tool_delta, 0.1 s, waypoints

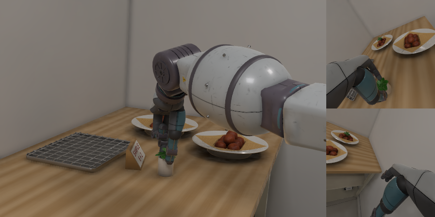R 575 243 1287, 0 100 0, -50 0 86, 119, tips 21 -14 152, 30 130 154, 6 130 155. L 26 326 1001, 0 100 2, 28 2 -96, 23, tips 21 -26 153, 23 -85 155, 9 -55 85. Base. Camera 384, 1 22 98, 100 -6 0

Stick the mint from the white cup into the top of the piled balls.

R500500500 L504497461499499499485t501496499i500504499m500500501 B500500500
